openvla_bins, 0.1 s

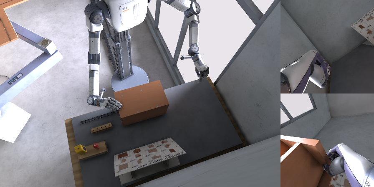R -136 87 1285, 90 43 1, 18 -36 -92, 10, tips 15 32 124, 21 57 125, 4 58 125, -12 57 121, -28 56 109. L 438 -98 1372, 20 88 43, -24 -38 89, 0, tips 21 -44 80, 18 -45 124, 6 -44 74, -10 -40 66, -23 -38 59. Base. Camera 1412, 0 -43 -90

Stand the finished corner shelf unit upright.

133 123 121 126 121 132 0 128 128 128 128 128 129 128 128 128 128 128 128 128 128 128 128 128 128 128 128 128 0 128 128 128 128 128 128 128 128 128 128 128 128 128 128 128 128 128 128
